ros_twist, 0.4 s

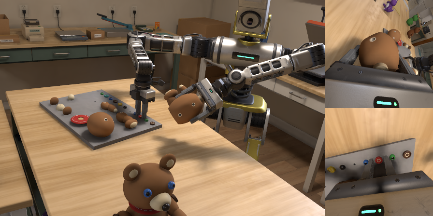R 398 -377 32, 0 0 -100, 53 85 0, 29. L 529 -167 153, 44 -73 -52, -56 -67 48, 98. Base. Camera 1607 17 625, -89 -22 -40, -28 96 8

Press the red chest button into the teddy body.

right_twist: {linear: {x: 0.001, y: 0.000, z: -0.005}, angular: {x: 0.00, y: 0.00, z: -0.01}}
right_gripper: {position: 0.000}
left_twist: {linear: {x: 0.000, y: 0.000, z: 0.000}, angular: {x: 0.00, y: 0.00, z: 0.00}}
left_gripper: {position: 0.088}
cmd_vel: {linear: {x: 0.000, y: 0.000}, angular: {z: 0.000}}
